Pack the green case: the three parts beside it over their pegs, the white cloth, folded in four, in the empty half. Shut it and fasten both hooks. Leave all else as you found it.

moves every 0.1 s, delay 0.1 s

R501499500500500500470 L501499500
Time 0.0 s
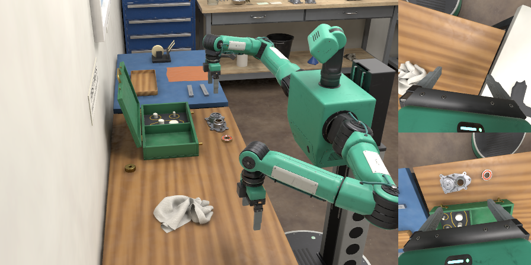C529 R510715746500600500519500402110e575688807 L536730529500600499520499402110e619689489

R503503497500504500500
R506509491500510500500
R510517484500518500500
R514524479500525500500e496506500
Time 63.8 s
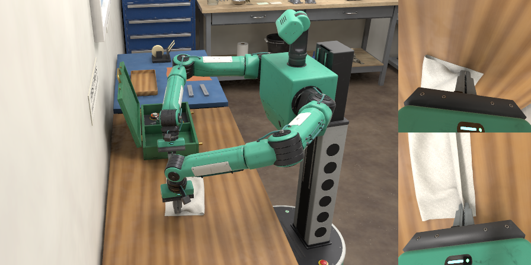C529 R467767649504594466401500487002e477692757 L475767582498598518402502479002e564684554

R501500501500500500524 L502502500499499500524
hold
hold
R501498501
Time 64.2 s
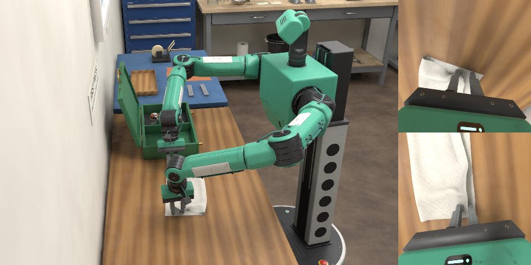C529 R467768649504594467401500487025e477692757 L476768582498598517403502478026e564684554

hold
hold
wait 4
L501498500
hold
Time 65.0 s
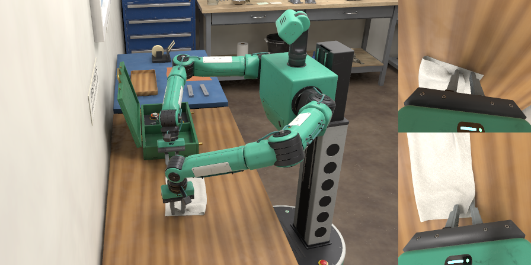C529 R467767649504594466401500487026e477692757 L476767582498598517403502478026e564684554

hold
hold
R501488501 L500487501
R501477501500499500539 L501476502500502500539
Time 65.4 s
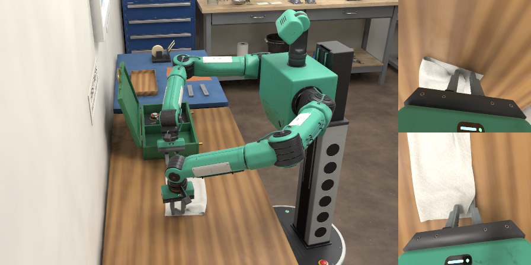C529 R467766649505594466401500487026e477692757 L476766581498598517403502478026e565683554

R501471500500497501500 L503469503499509499500e499487503
R502473497500495501500 L506471503498517498500e495487505
R501481495501492501500 L508480503497524496500
R501490493501490501500 L510492503497530495500
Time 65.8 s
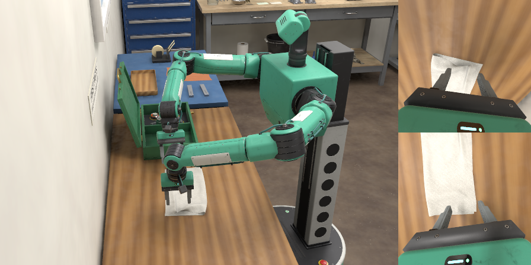C529 R467756648505594467402499481065e478687757 L477755582502599516400503495065e565679555

R501496492501489502500 L510499503497533495500
R501498493501489502500 L510500504497533495500
R502499493502489502500 L510498504497532496500
R502499493501489502500 L510497504497532496500
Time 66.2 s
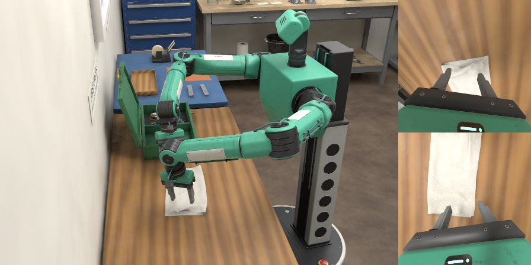C529 R467755644508595471407497464065e478688751 L482755583517598506412512547065e561678557

R501498493501489502500 L510498502496532496500e490495507
R501498493501489501500 L509498503496533495500e490494508
R501498493501489501500e502500484 L509498503497533495500e491496507
R501499493501489502500e503499485 L508498503497532495500
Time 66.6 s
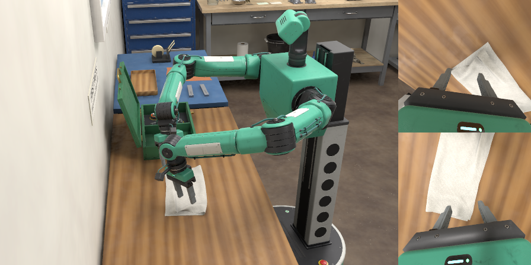C529 R467754641511596473413496450065e479688747 L485754584522597493440519578065e559676559

R501498493502489503500e503501485 L508497502497532496500
R502499493502489502500 L508498502497533496500
R501498493501489502500 L508498503497533495500
R501499493501489502500 L508499503497532495500
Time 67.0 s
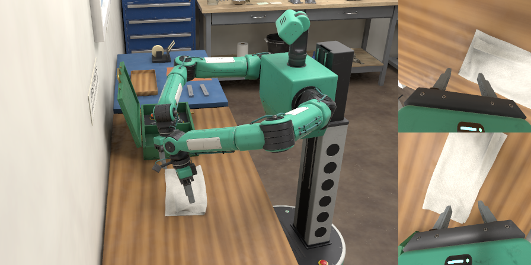C529 R468754637512597478423495437065e480688741 L488754584522595478485526595065e558674560

R501498493501489502500 L506497503497532496500
R502498493501489501500 L506497503497532496500
R502498493501489502500 L506498504497532496500e501494501
R500499493502490502500 L506498504497533496500
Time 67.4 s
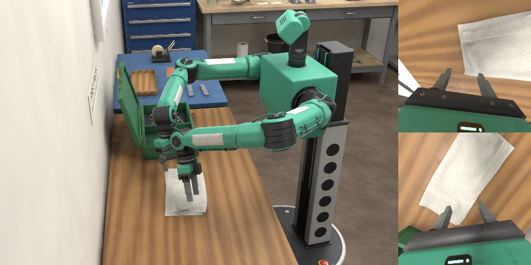C529 R468754633513598482436494423065e482689734 L491753585513592463538530587065e559672560

R501499493501490502500 L506498504497533495500
R501499493501489502500 L506498504497532495500
R501498493501489502500 L506498504497532496500
R501498493501489502500 L506498505497532496500
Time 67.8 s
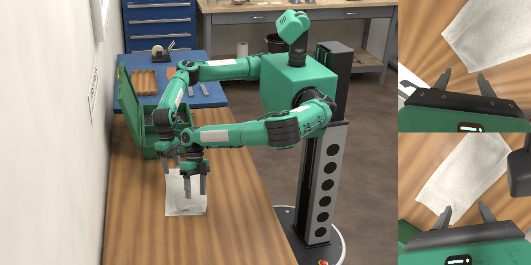C529 R468754630513598486448494415065e483689729 L493753586501590457573529562065e562671559

R501499493501489502500 L506498505497532496500e512508491
R501499493502489502500 L505497506497533496500
R501498493502489502500 L506498505497533496500
R501498493501489502500 L506498506497532496500
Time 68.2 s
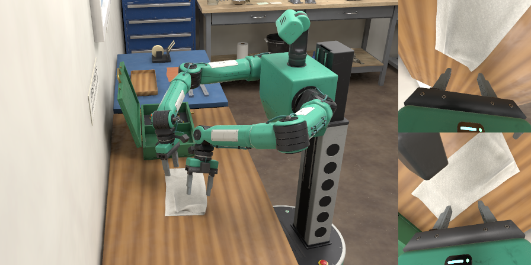C529 R468754626512599491465496407065e486690721 L495753588483588456596525513065e570672554

R500498494501489502500 L506498507497532495500
R501499493501489502500 L505498507497532495500e517508491
R500499493501490502500 L505498507497533496500e521511489
R501498493501489502500 L507499507497533496500e521511490
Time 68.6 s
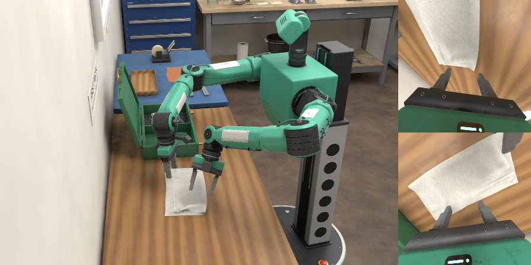C529 R468753622511599494480496402065e489690715 L497752591470588464592517465065e578675550

R501498493501489502500 L507498507497532496500e520506492
R501498493502489502500 L506498507497532496500e519503494
R500499494502489502500 L506498508497533496500e520504494
R500498493501489502500 L507499508497533496500e522512492
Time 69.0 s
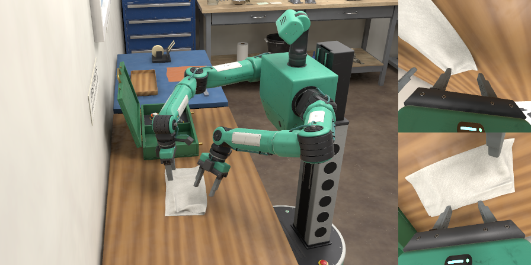C529 R468753619509600498497499400065e493691709 L499752593461589477566509425065e587677547

R501498494501490502500 L508498508497532496500e520513493
R501498495501491501500 L508499510497532496500
R501499497 L504499520497531496500
R500500500500498501500 L500499533497527496500
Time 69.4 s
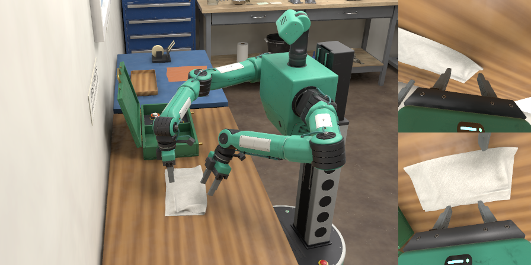C529 R468753616507600501509500400065e497691704 L502752598460591492525502403065e593680545

R500499502 L495498544498517497500
L491499547e456487515
L492499539500501500500e461488515
L495499527
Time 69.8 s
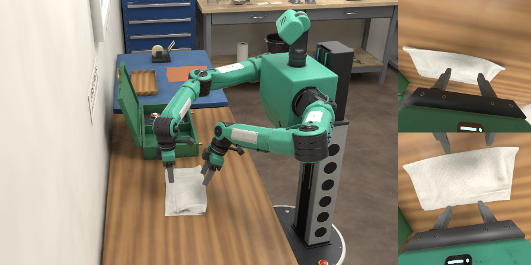C529 R468753616507600501510500401065e497691704 L499752614461592496510500400065e581676549

L499499514
L500499505
hold
hold
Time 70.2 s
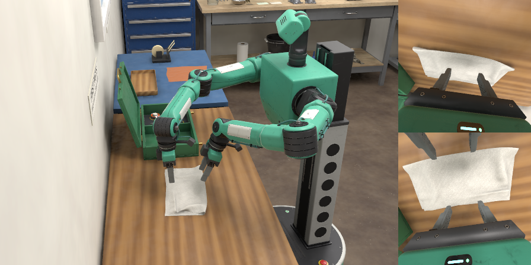C529 R468753616507600501510500401065e497691704 L498752619461592496510500400065e574675552

hold
L501499501
R501499502
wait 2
R501507503500501500500 L500506501500501500500
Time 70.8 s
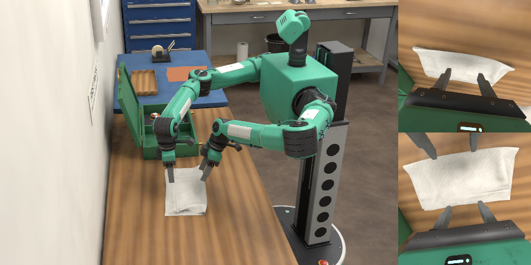C529 R468753616507600501510500400065e497691704 L498752619461592496510500400065e574675551

R500515503500502500500 L500514501500502500500
R499523503500502500500 L499521501500502500500
R499526503500502500500 L499525501500502500500
R500526503 L500524500500502501500
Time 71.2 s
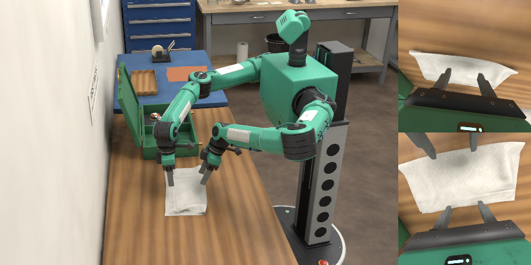C529 R468761617507600501507500400065e496696704 L497759619461592497507500400065e572679551

R501522502499501500500 L500521501
R502517502 L501517501e493507503
R501513502 L501514501
R501507502 L501507501
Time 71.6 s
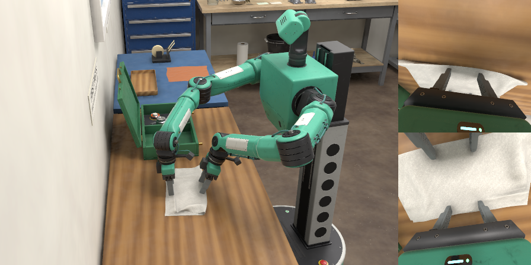C529 R467769617507600500506500400065e496700704 L497767619461592498506500400065e570682552

R501505501501500500493 L501506501500500499493
R500505501
R500505502500500499493 L501506501501500499493
hold
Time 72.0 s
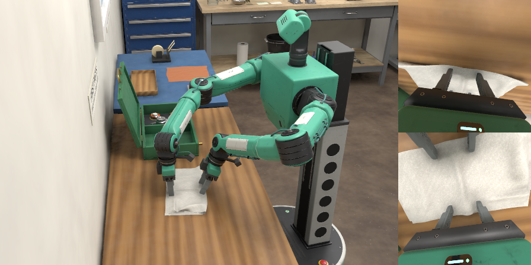C529 R467770617506600500506500400051e497701703 L497768619460592497506499400052e570682552

R501505502500500499493 L501506501501500499493
hold
R501505502500500500493 L501506501501500499493
hold
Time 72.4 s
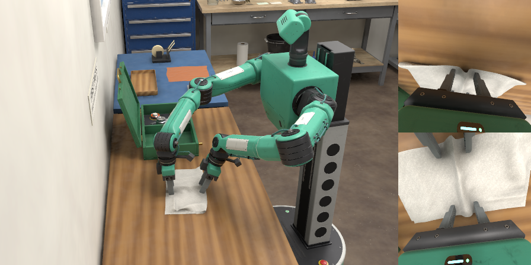C529 R467770617507600500506500400045e497701703 L497768619460592497506499400045e570682552

R500505501501500499493 L501506501501500499493
hold
R501505501500500499493 L501506501501500499493
hold
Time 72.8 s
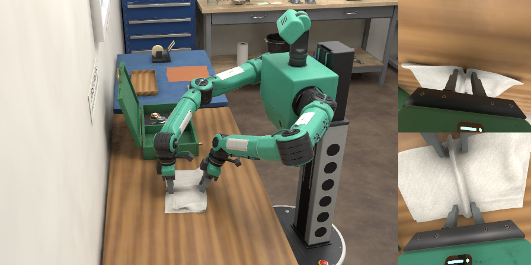C529 R467770617507600501506500400025e497701703 L497768619460591497506500400026e570682552

R501505502500500500493 L501506501500500499493
hold
R501505502500501499493 L501506501501500499493
hold
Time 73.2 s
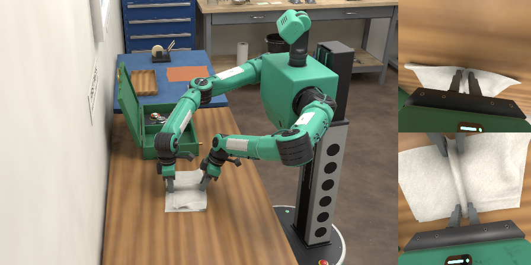C529 R467770617506600500506500400018e497700703 L497768619460592497506499400019e570682552

R501505502500500499495 L501506501500500499495
hold
L501506501500500499497
hold
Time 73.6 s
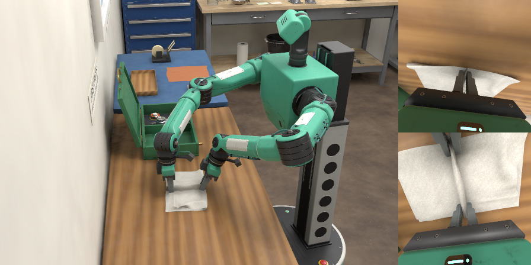C529 R467770617507600500506499400012e497701703 L497768619460592497506500400004e570682552

R501505502501500500495
hold
L501506501500500499497
R501505502500500499500
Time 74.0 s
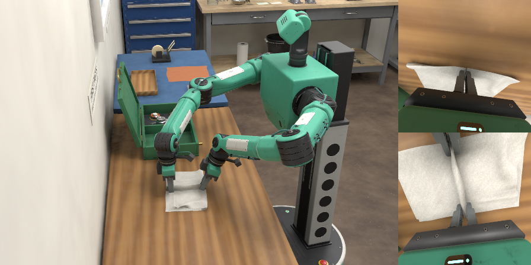C529 R467770617506600500506500400011e497700703 L497768619460592497506500400004e570682552

hold
R500503502 L501504502
R500494503 L501494503500499499500
R500481503500499499500 L500481504500498499500
R499465504500498500500 L499464505500498500500
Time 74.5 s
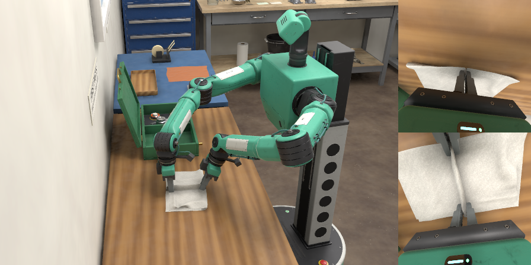C529 R467769617507600500506500400009e497700704 L497767619460592497506500400004e570682552

R500452504500497500497 L500453506500498500500
R500448505500497500500 L499449507500497500500e504476503
R499449506500497500497 L498449508500497500500e501473507
R496451512 L496451513500497500500
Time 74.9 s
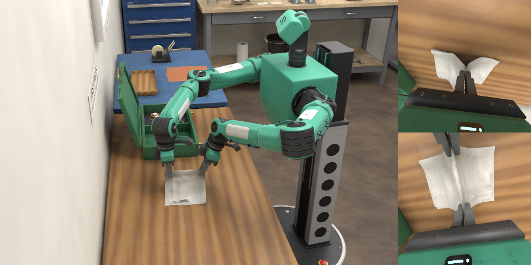C529 R467751618507600500510500400005e495690706 L496750621461592496510500400004e572674552

R495453519500498500500 L494454520
R492458529500498500500 L491458530500498500500
R490463537 L489463538
R488468544 L487469545e468474531
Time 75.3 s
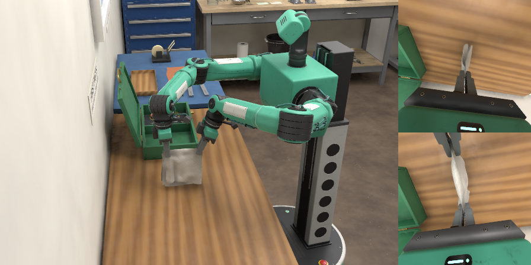C529 R463730627507600501513500401004e490677718 L493728631461592495513501401004e565660560

R487473548e486482542 L487474547e467475535
R488479550 L487478549
R489484551 L488483550500500500500
R489489551 L489489550
